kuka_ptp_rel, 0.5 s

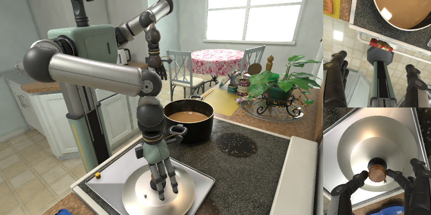R joints 97 42 -111 67 -76 11 153, 623 -382 78, 0 0 -100, 79 -61 0, 38, tips 0 -28 145, 23 79 144, 0 27 147, -23 78 145. L joints 122 28 -105 127 -73 22 -81, 400 94 220, 0 0 -100, 0 -100 0, 126, tips 0 76 145, 23 -74 147, 0 -74 147, -23 -74 147. Torso joints 833. Base. Camera 850 -762 550, -40 80 -45, 91 42 -6

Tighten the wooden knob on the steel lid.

R: PTP_REL {A1 4.63, A2 -1.20, A3 -9.68, A4 2.47, A5 5.81, A6 4.97, A7 -55.45}
R: GRIP(45.9)
R: SET_thumb({thumb_x 0.0, thumb_y -4.8, thumb_z 0.0})
R: SET_index({index_x 0.0, index_y 6.4, index_z -2.8})
R: SET_middle({middle_x 0.0, middle_y 5.3, middle_z 0.2})
R: SET_ring({ring_x 0.0, ring_y 6.1, ring_z -3.1})
L: PTP_REL {A1 -0.08, A2 -0.06, A3 -0.05, A4 0.01, A5 0.04, A6 -0.12, A7 0.05}
SET_torso({t1 0.8})
